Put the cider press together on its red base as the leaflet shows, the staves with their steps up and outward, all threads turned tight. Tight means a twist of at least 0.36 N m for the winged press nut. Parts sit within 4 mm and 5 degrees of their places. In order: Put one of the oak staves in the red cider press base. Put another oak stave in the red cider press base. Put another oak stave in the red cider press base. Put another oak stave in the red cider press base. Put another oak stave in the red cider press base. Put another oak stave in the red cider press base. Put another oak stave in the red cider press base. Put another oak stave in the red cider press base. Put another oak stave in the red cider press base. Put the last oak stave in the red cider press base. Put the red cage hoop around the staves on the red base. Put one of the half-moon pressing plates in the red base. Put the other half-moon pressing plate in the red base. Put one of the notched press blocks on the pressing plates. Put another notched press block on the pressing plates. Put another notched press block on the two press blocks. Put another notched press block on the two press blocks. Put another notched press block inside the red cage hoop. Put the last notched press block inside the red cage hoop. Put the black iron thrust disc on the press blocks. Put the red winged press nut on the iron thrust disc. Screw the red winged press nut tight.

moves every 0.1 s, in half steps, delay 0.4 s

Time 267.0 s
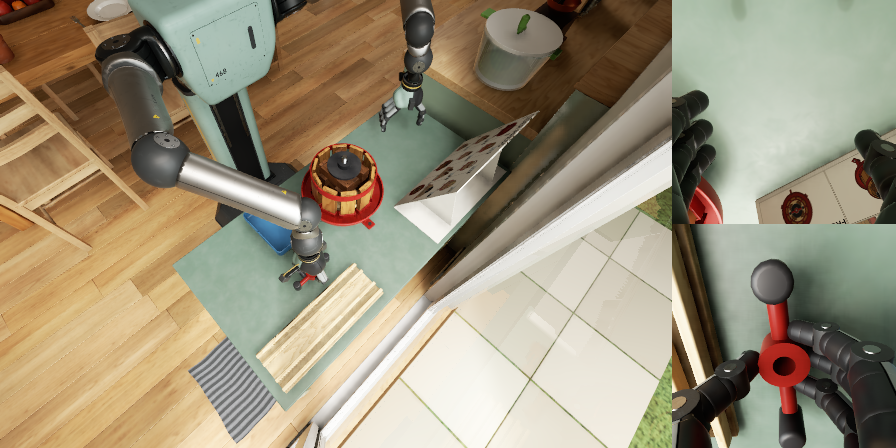C563 R486721322500600500428500569032t500475644i523511647m500524647r477513646e421614340 L559696445500600500600500507109t500564645i523438646m500438647r477438647e546597514

R492404579500444500500e490430521
R496410579501446502500e499434527
R504412583501444502500e506438534
R511418586501442502500e515446538
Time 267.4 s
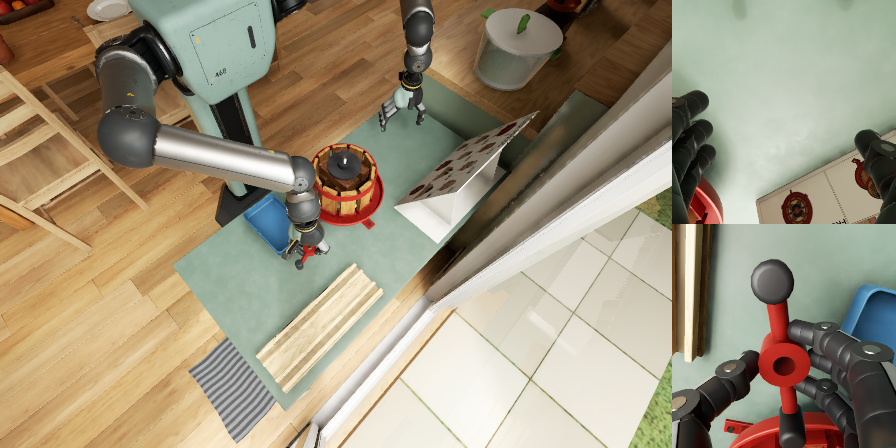C563 R484701336500600499409500541032t500475644i523511647m500525647r477513646e415599340 L559696446500600500600500507109t500564645i523438646m500438647r477438647e546597514

R520422590501442502500e524448544
R531430592500442500500e535454551
R540436595502440499500e543458558
R548446593503442501500
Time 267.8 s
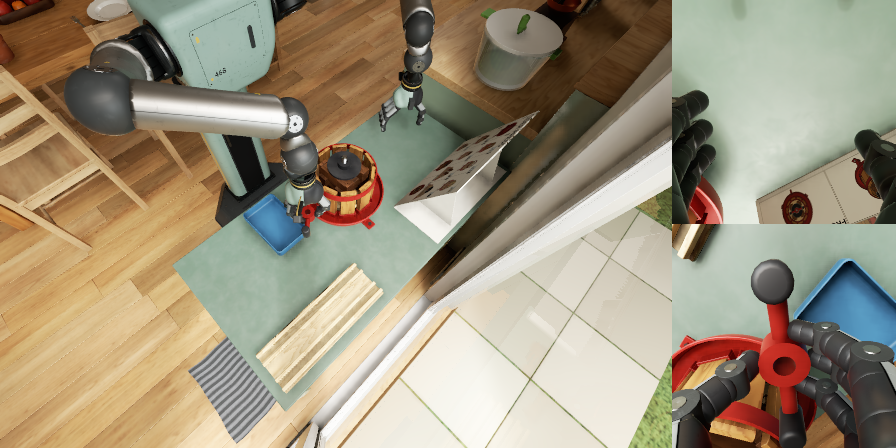C563 R484682353500600499400500500032t500475644i523511647m500525647r477513646e413584346 L559696446500600500600500507109t500564645i523438646m500438647r477438647e546597514

R555452593500444500500
R558460589500448500500
R556468586500450500500
R539494560502466499500
